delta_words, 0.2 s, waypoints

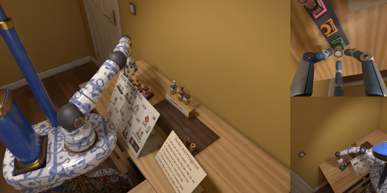R -145 836 1159, 1 100 0, -99 1 17, 34, tips 0 -25 146, 21 13 146, -21 13 147. Base. Camera 978, -3 68 74, 100 4 0

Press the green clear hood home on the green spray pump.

R down 6 tipaway 1 open 1t500501501i500499501m500500500 B500500500
